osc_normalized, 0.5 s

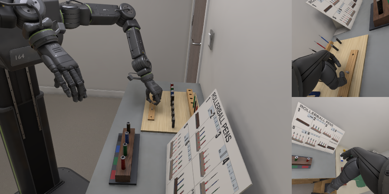R 510 -147 349, 0 0 -100, 100 0 0, 81, tips 13 -10 103, 18 89 104, 3 90 105, -11 90 102, -24 88 86. L 424 372 47, 0 0 -100, -99 15 0, 7, tips 14 -25 90, 15 -54 92, 6 -37 62, -8 -34 55, -18 -33 50. Base. Camera 977 -480 616, -51 73 -46, 81 58 2

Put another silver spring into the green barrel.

[0.000, 0.000, 0.000, 0.000, 0.000, 0.000, -1.00, 0.000, 0.000, 0.000, 0.000, 0.000, 0.000, 0.000, 0.000, 0.000, 0.000, 0.000, 0.000, 0.000, 0.000, 0.000, 0.002, -0.012, -0.005, 0.000, 0.000, 0.000, 0.81, 0.000, 0.000, 0.000, 0.000, 0.000, 0.000, 0.000, 0.000, 0.000, 0.000, 0.000, 0.000, 0.000, 0.000, 0.000, 0.000, 0.000, 0.000]
